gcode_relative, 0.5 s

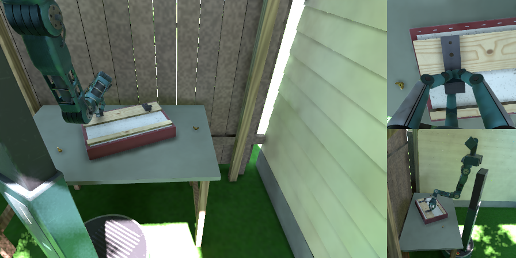R 379 234 137, 14 14 -98, 34 -94 -8, 0, tips 0 -4 152, 7 4 152, -10 6 151. Base. Camera -319 -678 819, 73 35 -59, 46 -89 5

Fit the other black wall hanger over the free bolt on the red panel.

G91 G1 X-5.8 Y6.0 Z-20.8 A-0.4 B0.3 C0.5 S19.5
